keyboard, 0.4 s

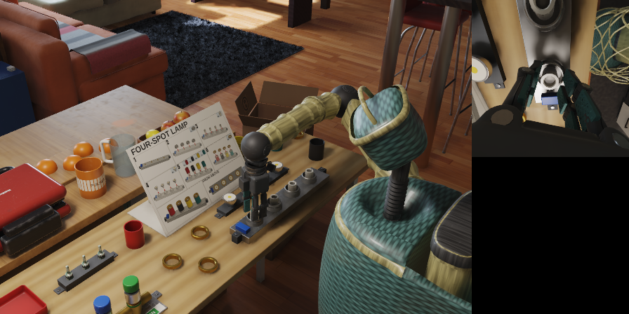R 51 1046 1337, 0 100 0, 47 0 -88, 37. Base. Camera 1120, 0 54 84, 100 1 0

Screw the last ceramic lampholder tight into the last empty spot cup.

> f2 q7 x37
